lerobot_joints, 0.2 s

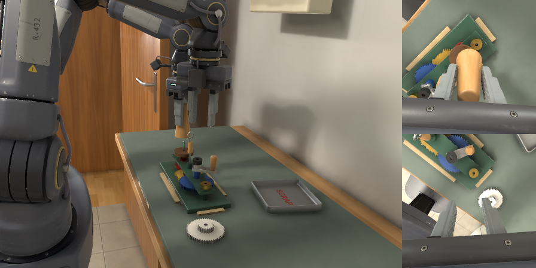R joints -74 37 -70 93 15 76 142, 420 -92 1112, 0 -1 -100, 66 -76 0, 35. L joints -11 28 16 94 -27 70 -14, 451 100 1054, 0 0 -100, 77 63 0, 34. Torso joints 544. Base. Camera 106 -772 1330, 40 86 -32, 91 -40 5
{"right_j1.pos": -73.7, "right_j2.pos": 37.5, "right_j3.pos": -69.9, "right_j4.pos": 93.3, "right_j5.pos": 15.1, "right_j6.pos": 75.6, "right_j7.pos": 142.4, "right_grip.pos": 32, "left_j1.pos": -10.6, "left_j2.pos": 27.9, "left_j3.pos": 15.6, "left_j4.pos": 94.4, "left_j5.pos": -27.2, "left_j6.pos": 69.8, "left_j7.pos": -13.7, "left_grip.pos": 31, "t1.pos": 543.9, "forward.pos": 0.0, "left.pos": 0.0, "turn_left.pos": 0.0}

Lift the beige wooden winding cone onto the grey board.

{"right_j1.pos": -72.3, "right_j2.pos": 45.3, "right_j3.pos": -69.1, "right_j4.pos": 94.6, "right_j5.pos": 23.1, "right_j6.pos": 70.9, "right_j7.pos": 152.9, "right_grip.pos": 32, "left_j1.pos": -4.2, "left_j2.pos": 27.1, "left_j3.pos": 15.5, "left_j4.pos": 96.9, "left_j5.pos": -28.6, "left_j6.pos": 66.5, "left_j7.pos": -26.0, "left_grip.pos": 25, "t1.pos": 543.2, "forward.pos": 0.0, "left.pos": 0.0, "turn_left.pos": 0.0}
